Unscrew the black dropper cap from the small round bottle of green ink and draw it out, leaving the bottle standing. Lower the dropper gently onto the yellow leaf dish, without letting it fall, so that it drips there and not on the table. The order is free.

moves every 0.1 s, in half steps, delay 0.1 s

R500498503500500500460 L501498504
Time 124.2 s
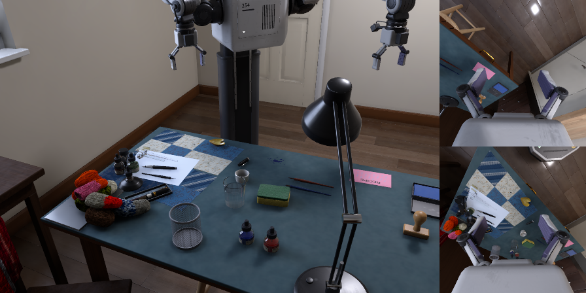C530 R471608588500600500594500533096e422513635 L648611573500600500594500533096e624524642

R496502498500506500460
R489508493500512500460
R477518480500522500464 L501500502
R464530465498532501500
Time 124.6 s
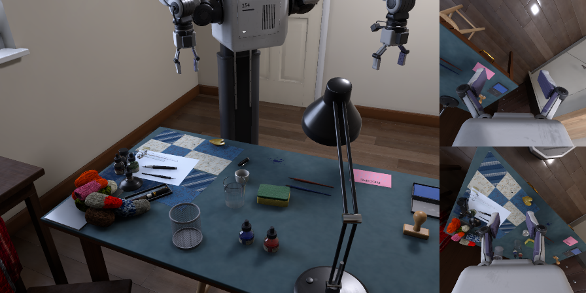C530 R469609587500600500596500527049e421514635 L648611574500600500594500533096e624524642

R451542452498538501500
R442550444498540501500 L500498503
R437552440498540501500
R436552439500540503500
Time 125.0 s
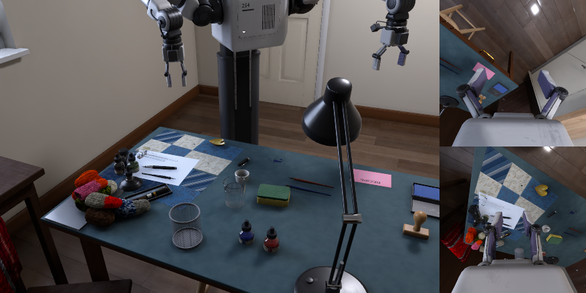C530 R459619575501600500600499500040e414526630 L648611573500600500594500533096e624524642

R436552439500538503500
R437552438498538501500
R437552438497538503500
R436554439497540503500
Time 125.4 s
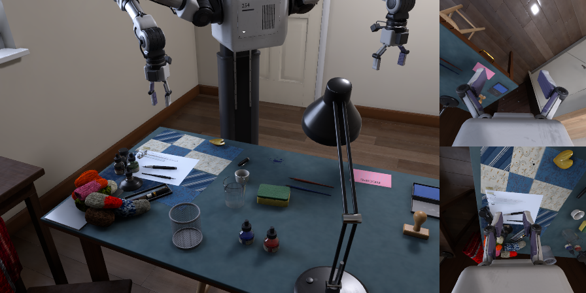C530 R445631561501600501596500471040e414534622 L648611573500600500594500533096e624524642

R436554439498540501500
R437554438498538501500
R441556439497538503500
R442556441497540503500
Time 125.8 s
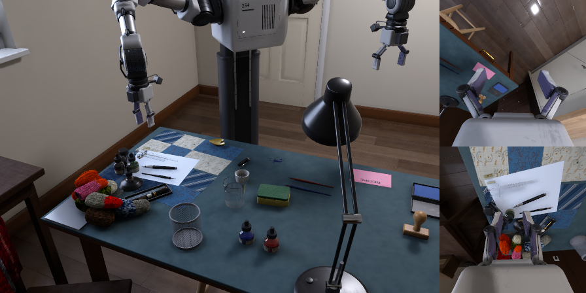C530 R431644548501600501583500445040e421540611 L648611573500600500594500533096e624524642

R452552449497538503500
R460546460497538503500
R473534473497534503500
R485522484498526501500
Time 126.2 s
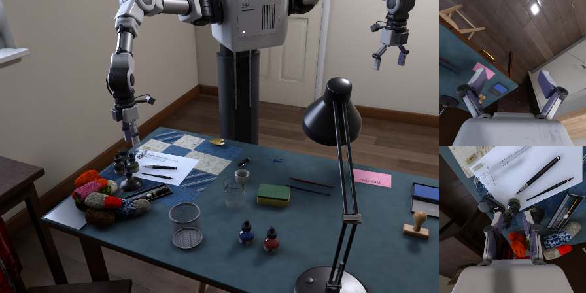C530 R421655537500600501564501423040e430551600 L648611573500600500594500533096e624524642

R495510494498516501500
R500502500
hold
hold
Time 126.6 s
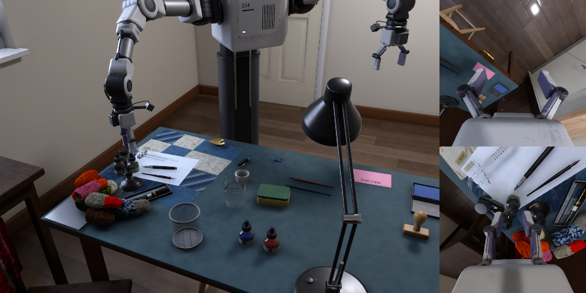C530 R419658535500600501556501417040e433555597 L648611573500600500594500533096e624524642

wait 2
R501494504
R502494506
R502494506
hold
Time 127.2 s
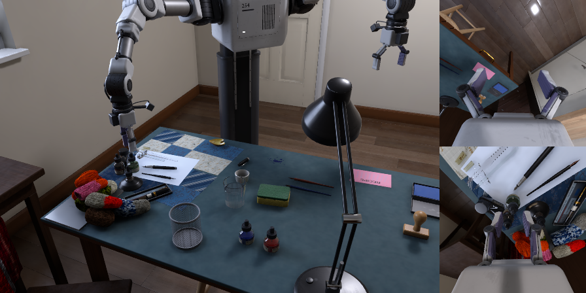C530 R419657536500600501556501417040e433555597 L648611573500600500594500533096e624524642

hold
hold
R501514504500500500497
R500530503500500500497
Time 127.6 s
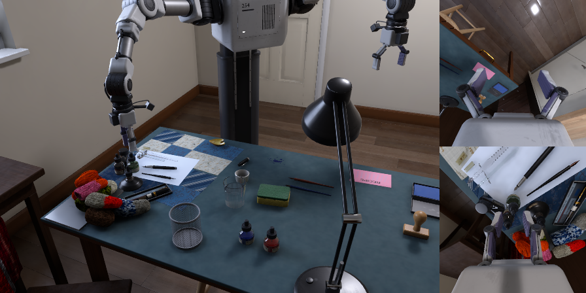C530 R420658536500600500556501417040e433555598 L648611573500600500594500533096e624524642

R500544503
R501548502
R501538502
R501520502497500500500
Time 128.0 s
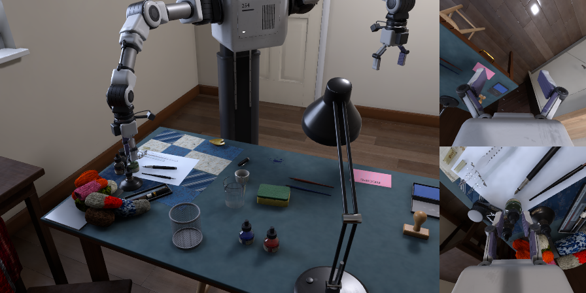C530 R419668535500600501556501417037e436562594 L648611573500600500594500533096e624524642

R501506504
hold
hold
R501496502500500500463
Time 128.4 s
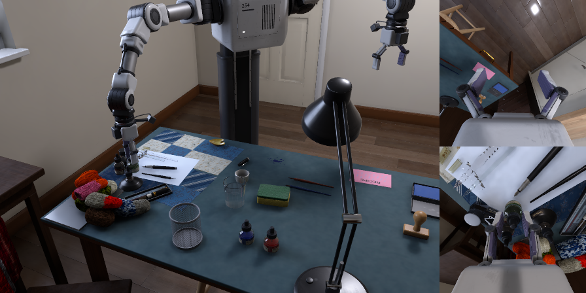C530 R419670536500600500556500417037e436564594 L648611574500600500594500533096e624524642

hold
hold
hold
hold
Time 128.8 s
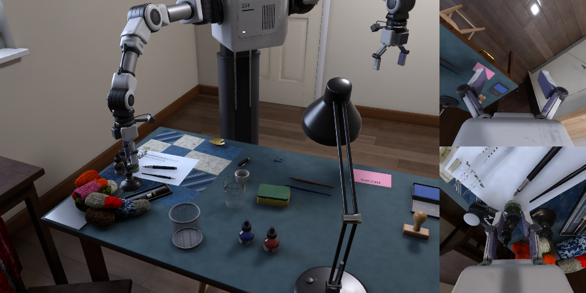C530 R419670535500600500556500417037e436564594 L648611573500600500594500533096e624524642

hold
hold
hold
hold
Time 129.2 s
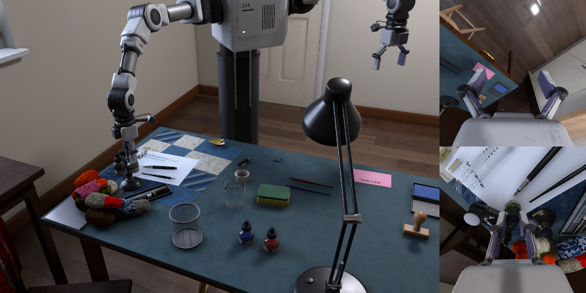C530 R419670535500600500556500417024e436564594 L648611573500600500594500533096e624524642

hold
R501486504500506500500 L493502501496504501466
R501472504500514500500 L482508499491508505500
R505448503500520500500 L465514498485514507500
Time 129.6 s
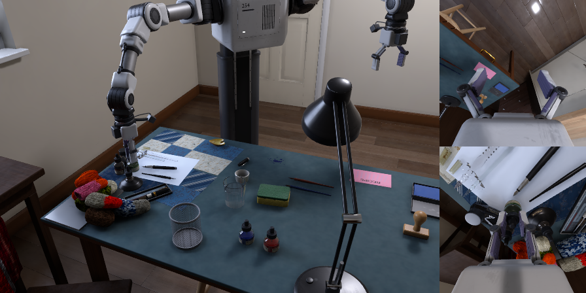C530 R419668535500600500554500416024e436563594 L647612573499600498595501531090e624524642

R512426506500526500500 L453518496479522512500
R533414509500528500500 L445522495476526514500
R556414512501528502500 L441524494473526514500
R578430514501530502500 L440526492473526514500
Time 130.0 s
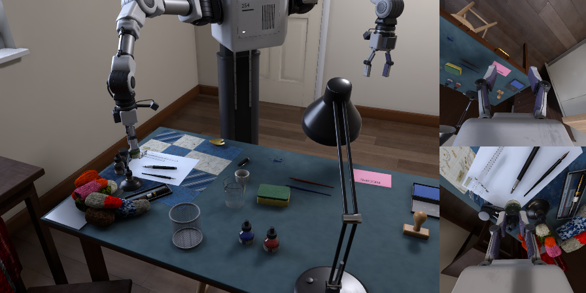C530 R424653536500600500537500407024e432552598 L636616571490598484598512515062e621520644

R593448517500530500500 L440526492473528514500
R599468518502528499500 L441526491476528514500
R605480519502528499500 L440526492474526516500
R607490519502528499500 L440526492473526514500
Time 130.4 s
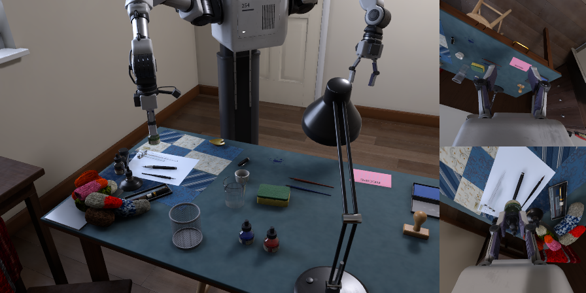C530 R443644539499600500516500401024e437540600 L623622569476592470597522492062e617520643

R609494520499530498500 L440524492473526514500
R607494522499530498500 L438524493473528514500
R606494520500528497500 L438522493471528515500
R607496519500528497500 L439524495473528517500
